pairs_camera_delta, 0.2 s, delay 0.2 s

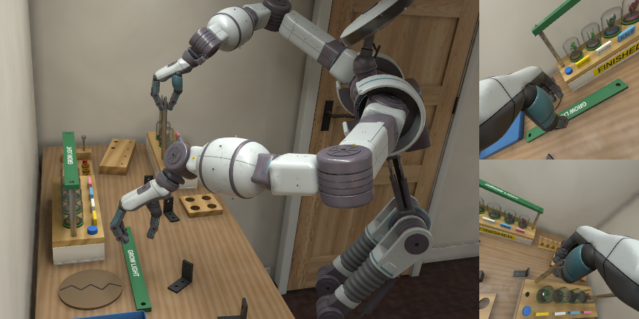R -255 -191 1801, -10 92 38, -99 -10 -3, 5, tips 22 46 153, 33 73 154, 9 68 154. L -277 202 1412, -9 91 40, 95 -4 30, 48, tips 21 -24 154, 33 -92 155, 9 -92 154. Base. Camera 1732, 9 -91 -39

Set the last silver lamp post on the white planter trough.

R: position x=+43 y=+17 z=-2 rotation rx=+0.0 ry=-2.2 rz=-1.4 grip=-5 thumb thumb_x=+1 thumb_y=+8 thumb_z=-2 index index_x=-1 index_y=-7 index_z=-2 middle middle_x=+0 middle_y=-2 middle_z=+0 | L: position x=-12 y=+52 z=+5 rotation rx=-0.1 ry=-1.0 rz=-0.1 grip=+1 thumb thumb_x=+0 thumb_y=+0 thumb_z=+0 index index_x=+0 index_y=+0 index_z=+0 middle middle_x=+0 middle_y=+0 middle_z=+0 | base forward=+0 left=+0 turn_left=+0.0
